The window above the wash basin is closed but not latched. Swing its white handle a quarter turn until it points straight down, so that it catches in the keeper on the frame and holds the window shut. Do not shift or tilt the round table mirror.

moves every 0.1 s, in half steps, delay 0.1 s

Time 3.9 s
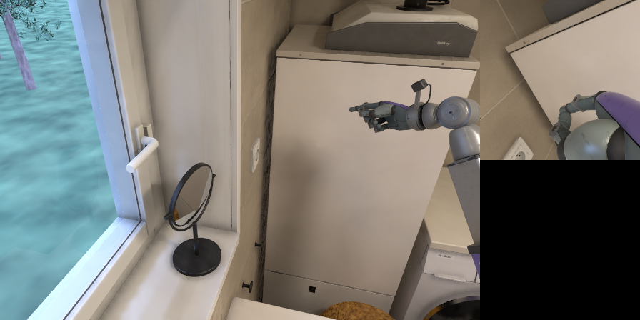C530 R578586453413547514517503599000t533578594i529610616m505529574r492526568l481529564e624583402

R502454499e500456500
R502460499e498462501
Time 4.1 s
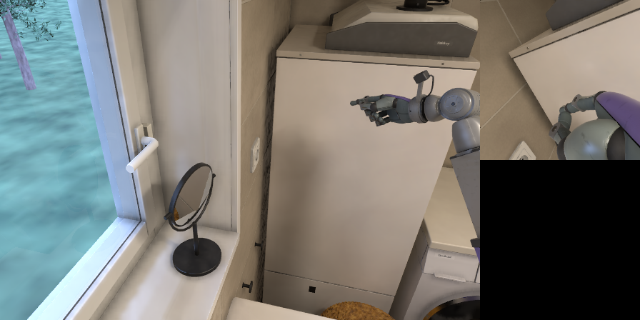C530 R578581453413547514517503599000t533578594i529610616m505529574r492526568l481529564e624578402

R502462499e500464500
R502464499e502464499
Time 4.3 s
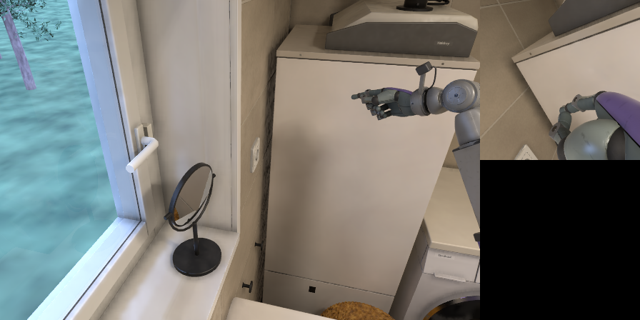C530 R578577453413547514517503599000t533578594i529610616m505529574r492526568l481529564e624574402

R502460499e500462500
R502460499e500460500
